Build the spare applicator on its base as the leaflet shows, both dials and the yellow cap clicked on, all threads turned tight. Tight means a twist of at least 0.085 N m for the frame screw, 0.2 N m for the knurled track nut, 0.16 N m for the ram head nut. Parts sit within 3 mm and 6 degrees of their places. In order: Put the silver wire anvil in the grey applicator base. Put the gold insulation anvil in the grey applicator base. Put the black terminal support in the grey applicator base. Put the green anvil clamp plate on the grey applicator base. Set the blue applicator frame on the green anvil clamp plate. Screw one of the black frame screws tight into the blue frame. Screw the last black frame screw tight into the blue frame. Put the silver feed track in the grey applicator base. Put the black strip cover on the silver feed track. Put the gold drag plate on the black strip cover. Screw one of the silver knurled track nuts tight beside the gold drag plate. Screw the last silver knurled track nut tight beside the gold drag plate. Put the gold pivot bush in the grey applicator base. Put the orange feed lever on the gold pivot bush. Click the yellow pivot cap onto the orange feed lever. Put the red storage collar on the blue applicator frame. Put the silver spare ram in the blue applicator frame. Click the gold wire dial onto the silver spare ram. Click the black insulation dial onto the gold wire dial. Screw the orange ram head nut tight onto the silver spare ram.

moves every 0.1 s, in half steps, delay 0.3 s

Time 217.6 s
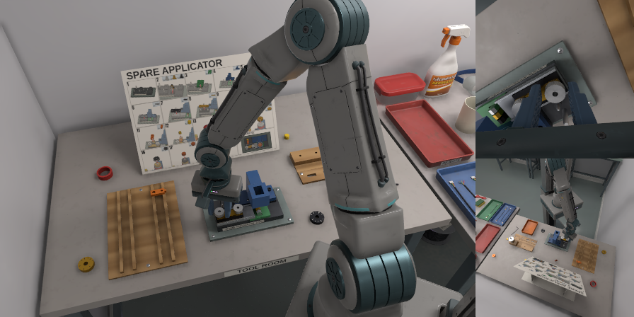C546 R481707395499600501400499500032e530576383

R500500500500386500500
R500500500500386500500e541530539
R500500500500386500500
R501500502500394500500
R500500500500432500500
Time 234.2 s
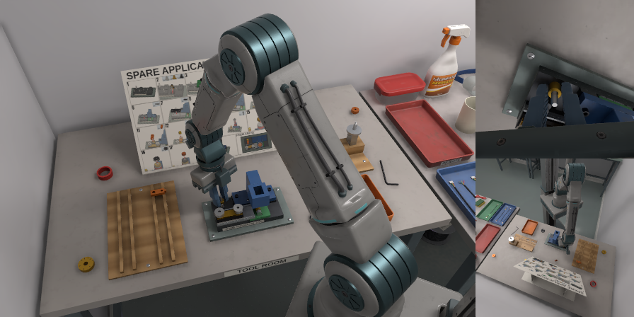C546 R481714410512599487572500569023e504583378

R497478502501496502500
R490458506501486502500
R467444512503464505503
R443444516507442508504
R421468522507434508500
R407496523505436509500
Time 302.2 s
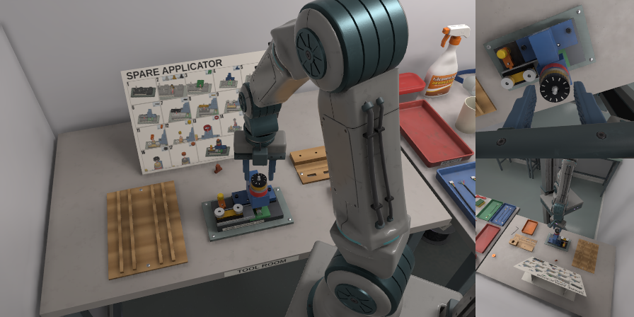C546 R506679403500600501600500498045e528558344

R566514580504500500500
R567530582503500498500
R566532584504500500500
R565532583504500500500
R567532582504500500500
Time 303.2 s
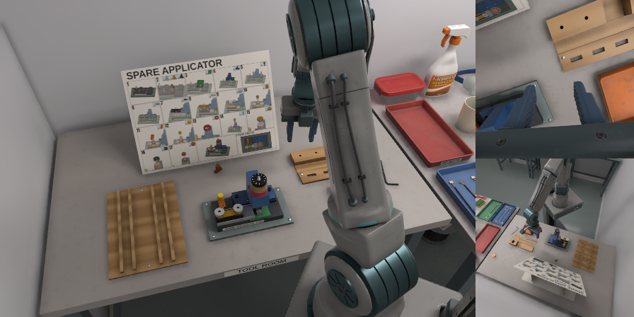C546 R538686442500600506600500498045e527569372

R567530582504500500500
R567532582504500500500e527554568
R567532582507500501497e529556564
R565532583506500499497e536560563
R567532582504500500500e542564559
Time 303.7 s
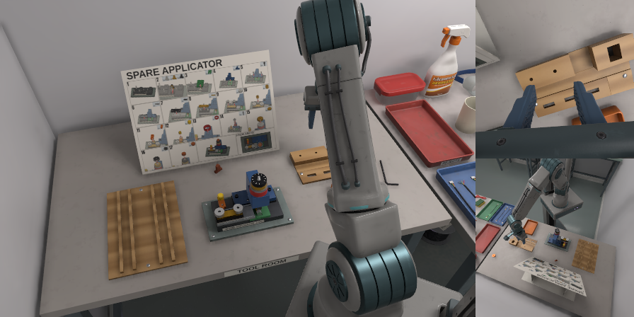C546 R555694463500600510600500498045e533582391

R567532582504500500500
R567530582504500500500
R565530583504500500500
R565532583505500502500
R565534583507500501500
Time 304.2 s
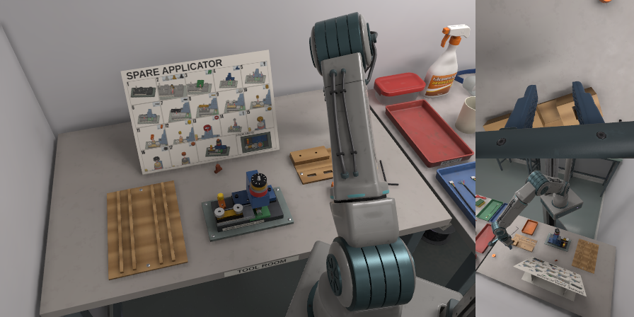C546 R572702485500599513600500498042e544600406

R565534578
R554532566504500500500
R540528551
R520516528
R506506510
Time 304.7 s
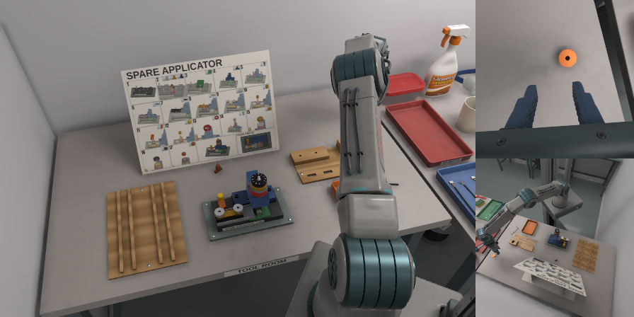C546 R589711505500599516600501498042e559626417

hold
R500500500502500499500
hold
hold
R499512503
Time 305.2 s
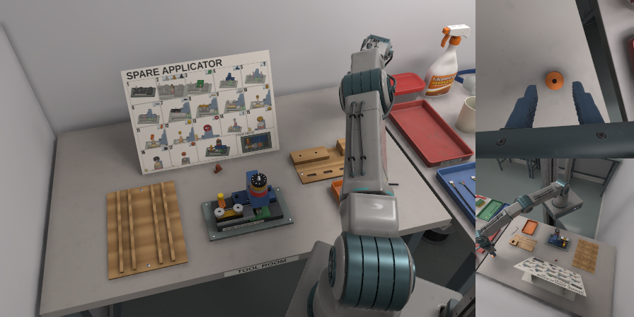C546 R591713509500598518600501498042e563633418

R498528505
R498534505
R498528505
R499518503
R501512502
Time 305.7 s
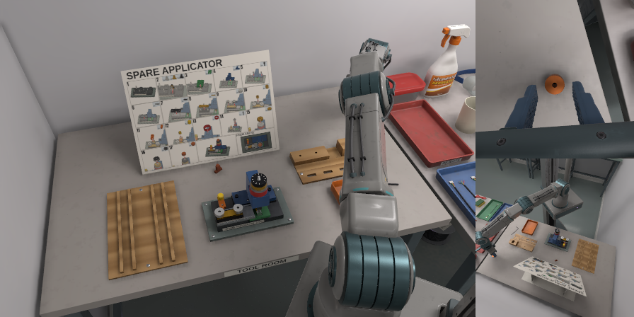C546 R591718509500598518600501498042e563637419

hold
hold
hold
R498500501500498500460
R498500501500498500460
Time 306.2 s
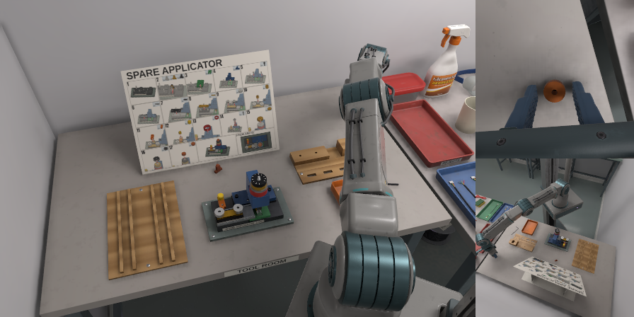C546 R591721510500598518600501498042e564640419

R499500498500500500460
R499500498500500500490
R500500500500500500490
R500500500500500500490
hold
hold
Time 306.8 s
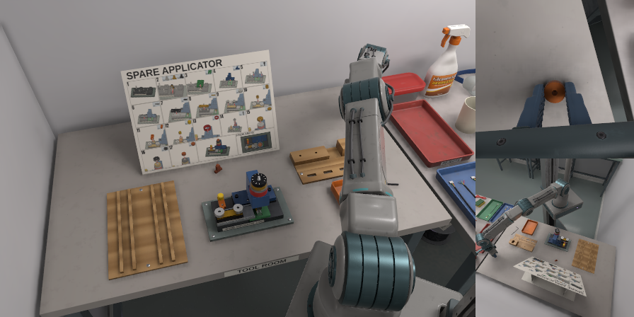C546 R591721510500598518600501499024e564640419

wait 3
R500478500
R495456496500494500500
R479444475500474500500
R458448450500450500500
R439454429500432500500
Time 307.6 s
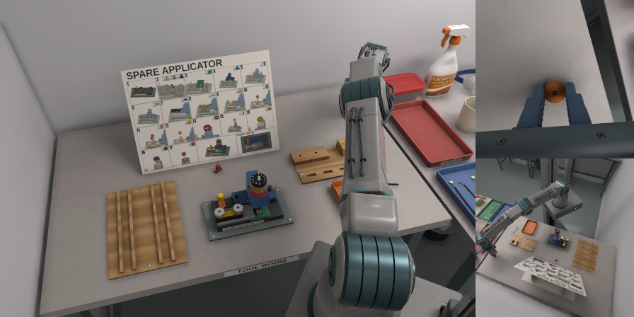C546 R590715509499598518600500502024e563636418

R430460418500424500500
R428466414499422498500e477394456
R429466411497422499500e483408454
R429466411498424501500e488418451
R429466411498424501500e495426450
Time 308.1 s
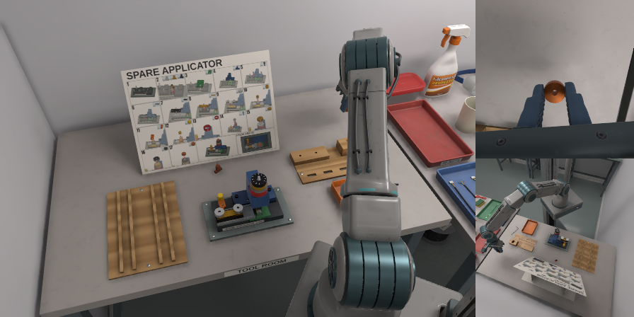C546 R576705492490598516584499555024e557606410

R429468411498422501500
R430466413497422499500
R433466414499424498500
R433466414500424500500
R432468412498424501500
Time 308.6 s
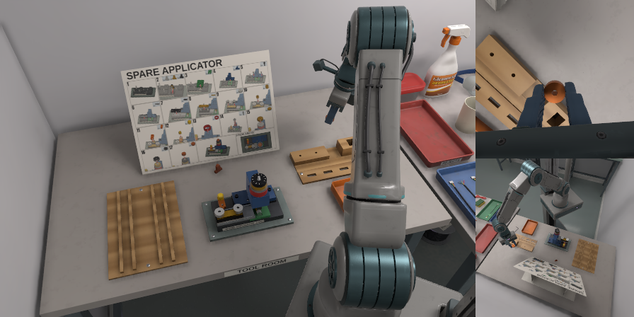C546 R557697470483598506529499596024e554586396

R434468411497422499500
R435466413497422499500
R433466414498424501500
R433466414498424501500
R433466414500424500500
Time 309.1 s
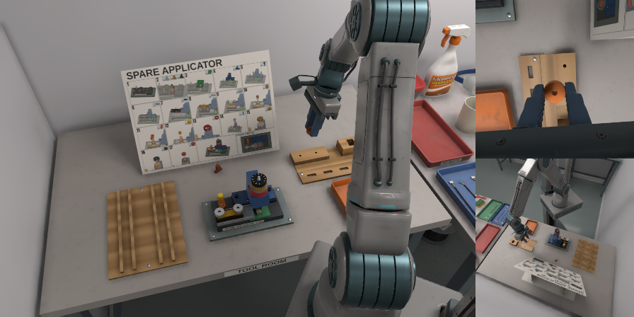C546 R540688447484599494461499592024e551574383

R433466414500424500500
R436466415500424500500
R436466415498424501500
R436468415498424501500
R437474418499422498500
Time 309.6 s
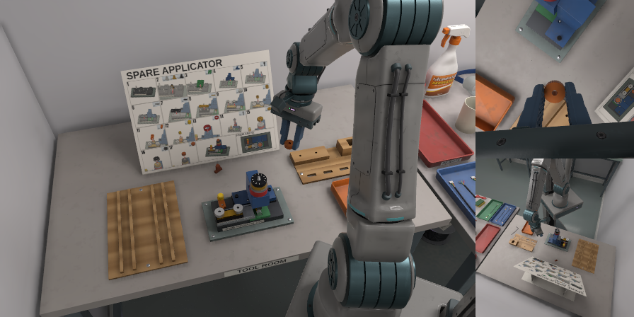C546 R523679424492599486411499546024e546564368

R440482423500424500500
R453498442498444501500
R472510463498466501500
R487518485
R495518496500496500500
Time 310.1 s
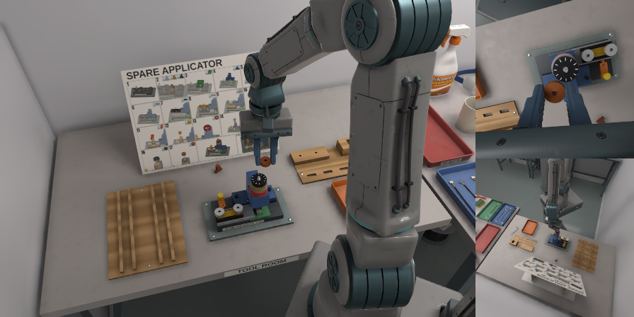C546 R507674404503599484402500483024e542560356

hold
hold
R500500500
hold
hold
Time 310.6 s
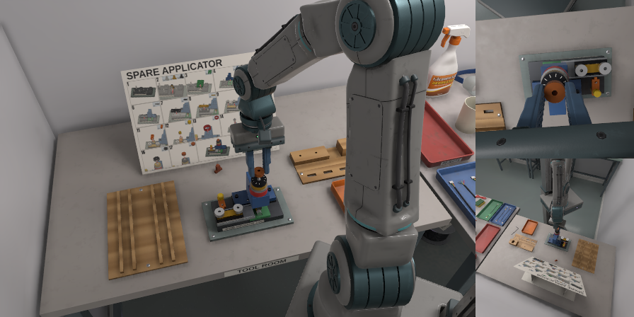C546 R506677402504599483403500476024e541560358

hold
R501502502
R501504502
R501506502
R502508499
R500510500
R500510500
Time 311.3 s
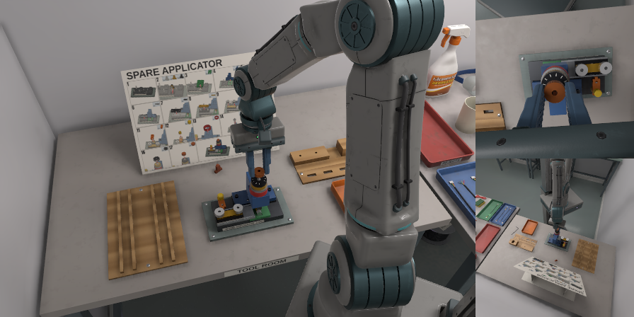C546 R506678402504599483403500476024e541561358

R500506500
hold
hold
R500504500500502500510
R500504500500502500507
R500502500
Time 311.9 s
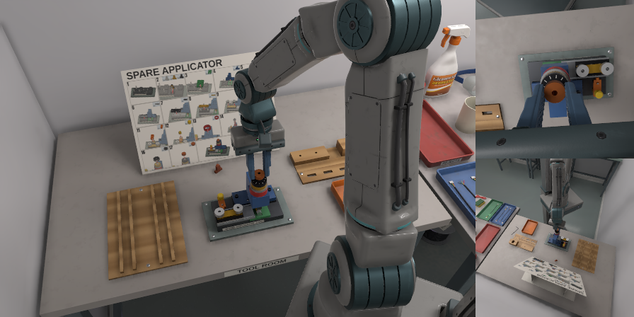C546 R506679402504599483403500476024e541561360

hold
R500498500505500502500
R500500500514500504500
R499498498521500504500
R499498498524500505500
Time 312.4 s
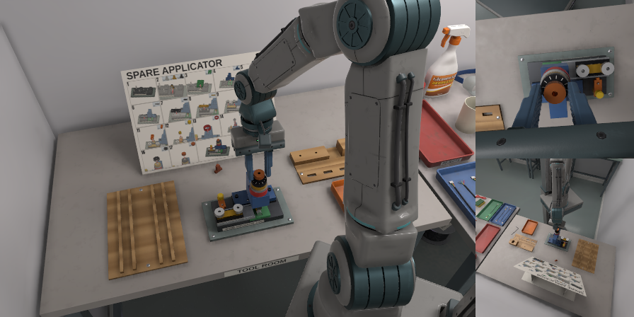C546 R506680402503599484403500477031e541561359

R498498501519498505500
R501500502
R501500502503500501500
hold
R499500498500500500469
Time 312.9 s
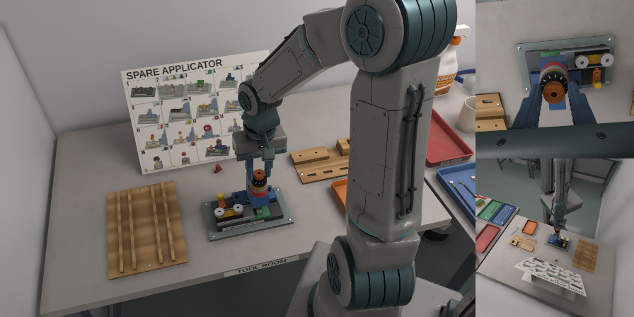C546 R506680402499600500403499476031e541558351

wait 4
R500500500
hold
hold
R500500500500544500500
R500500500500588500500
R500500500500610500500
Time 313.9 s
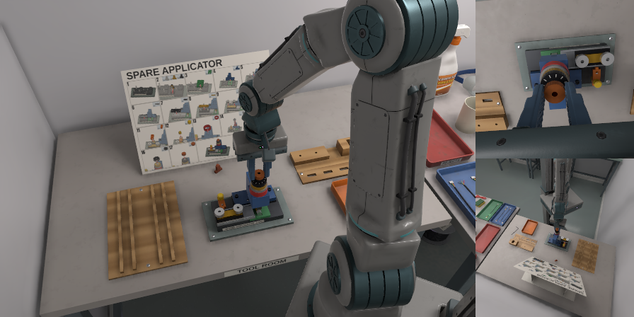C546 R506680402499600500403499476024e541558351

R500500500500610500500
R500500500500610500500
R500500500500610500500
R500500500500610500500
R500500500500610500500
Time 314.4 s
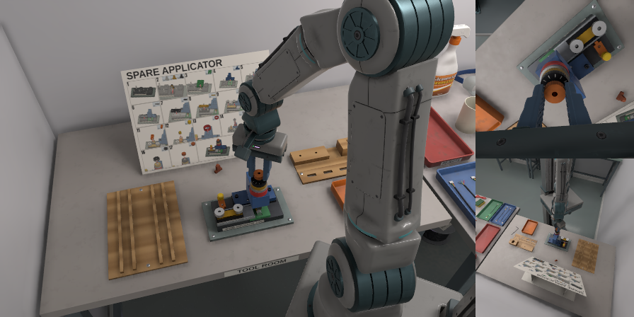C546 R506680402500600500415499553024e539558350

R500500500500612500500
R500500500500612500500
R500500500500610500500
R500500500500610500500
R500500500500610500500
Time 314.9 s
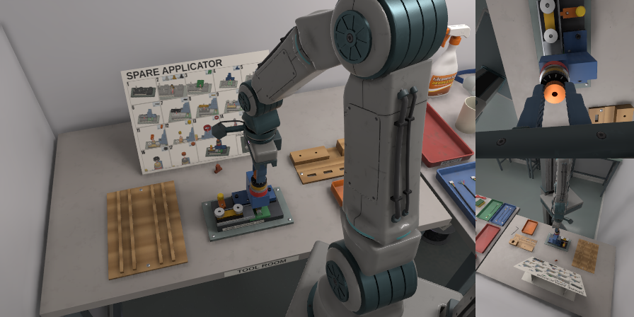C546 R506680402500600500498500600024e537558349

R500502500500610500500
R500500500500610500500
R500500500500610500500
R500500500500610500500
R500500500501612502500
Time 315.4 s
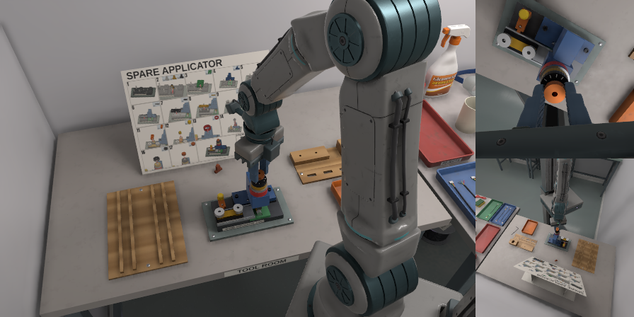C546 R506680402500600500582500557024e535558348

R500500500500612500500
R500500500500610500500
R500502500500610500500
R500502500500610500500
R500500500500610500500
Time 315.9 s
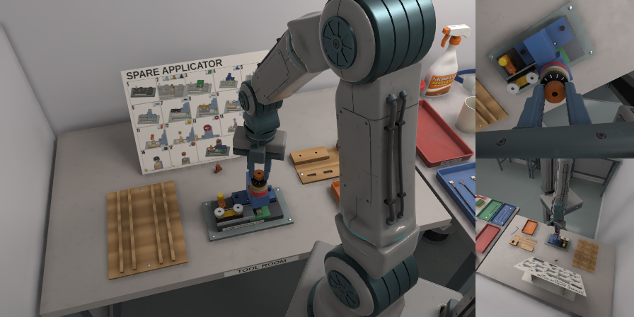C546 R506680402500600500593500462024e533558347

R500500500500610500500
R500500500500610500500
R500500500500604500500
R500500500500568500500
hold
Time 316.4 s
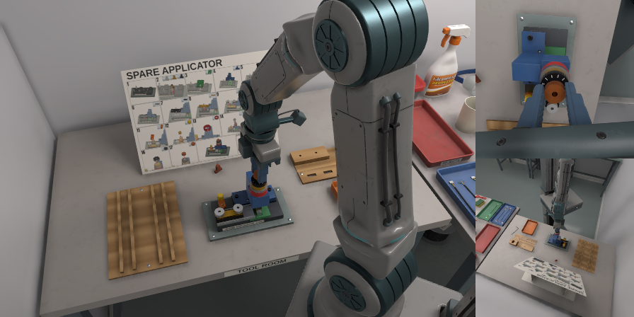C546 R506680402500600500520500402024e531558346

hold
hold
R500500500500500500510
R500500500500500500508
hold
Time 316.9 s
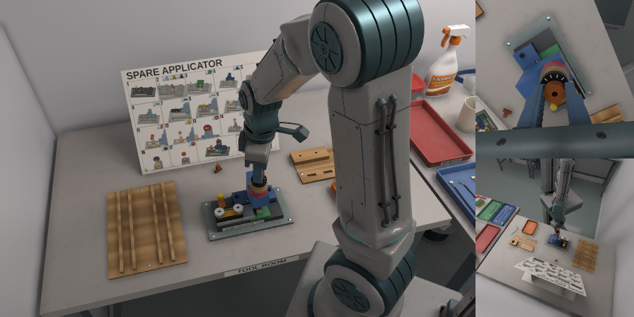C546 R506680402500600500480500402024e531558346

hold
R500500500500476500500
R500500500500434500500
R500500500500402500500
R500500500500392500500
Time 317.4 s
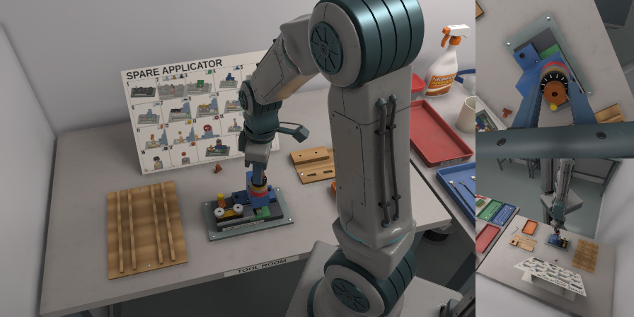C546 R506680402500600500486500401032e531558346

R500500500500390500500
R500500500500390500500
R500500500500390500500
R500500500500390500500
R500500500500388500500
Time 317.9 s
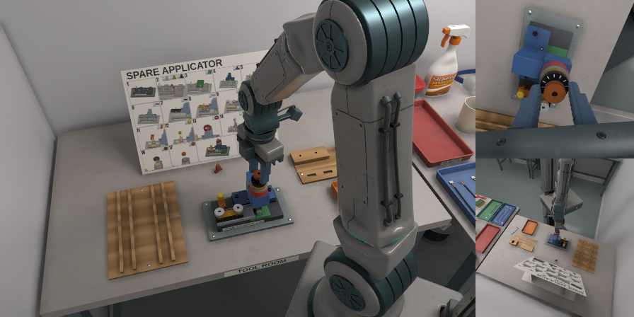C546 R506680402500600500571500430032e532558347

R500500500500388500500
R500500500500390500500
R500500500500390500500e513500506
R500500500500390500500
R501500502500390500500
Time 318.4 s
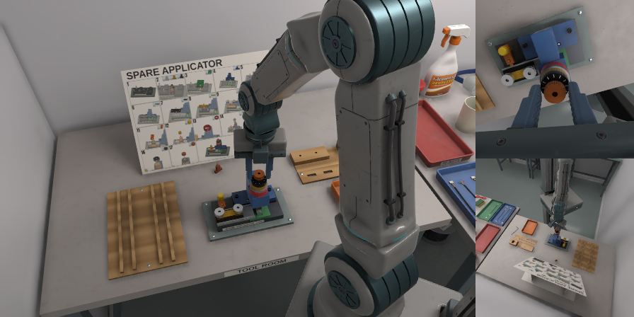C546 R506680402500600500598500521032e534558347

R500500500500390500500
R500500500500390500500
R500500500500388500500
R500500500500388500500
R500500500500390500500
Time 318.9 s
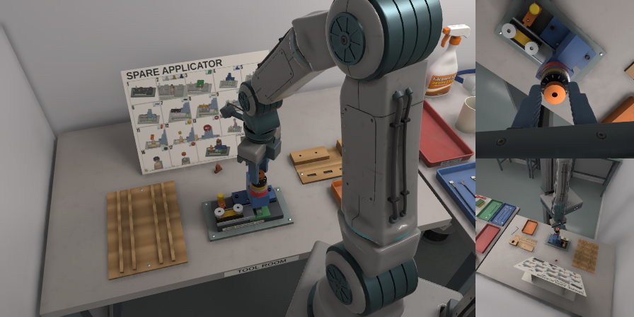C546 R506680402499600500536500593032e536558349

R500500500500390500500
R500500500500390500500
R500500500500390500500
R500500500500414500500
R500500500500454500500
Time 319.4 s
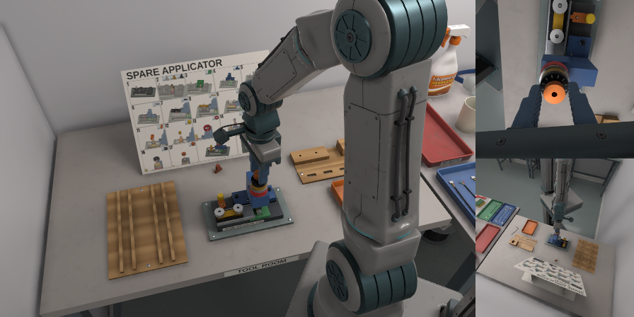C546 R506680402500600500434500575032e538558350

hold
hold
R500500500501502502468
hold
R500500500500500500500
